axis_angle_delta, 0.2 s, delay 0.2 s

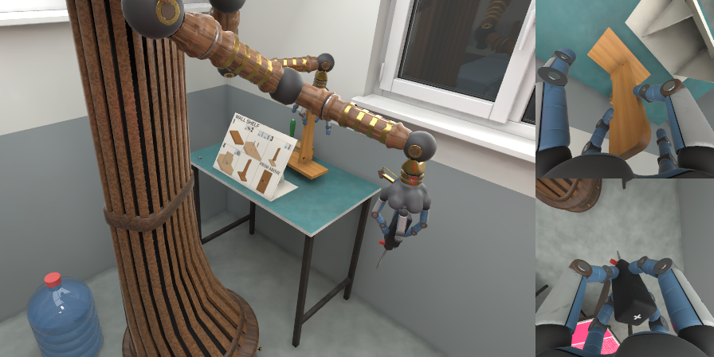R 717 -63 268, 0 0 -100, 99 -10 0, 34, tips 0 -28 176, 30 -8 178, 13 26 176, -22 9 175. L 353 684 290, -13 7 -99, -58 -81 2, 51, tips 0 34 178, 115 0 177, 0 -37 178, -116 0 177. Base. Camera 523 -1042 964, -18 85 -50, 97 23 5

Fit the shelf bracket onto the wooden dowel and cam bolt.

right position: 0.0 0.0 0.1; gripper: 2.0; thumb: 0.1 2.9 -1.8; index: -5.1 0.6 -4.0; middle: -0.8 -4.2 -2.9; ring: 3.6 -0.5 -2.6
left position: 5.5 -5.9 -0.5; rotation: 0.00 0.03 -1.00 6.7; gripper: 3.6; thumb: 0.0 -3.3 -1.9; index: 0.0 0.0 0.0; middle: -0.2 4.8 -3.1; ring: 0.0 0.0 0.0
base: 0.0 0.0 0.0
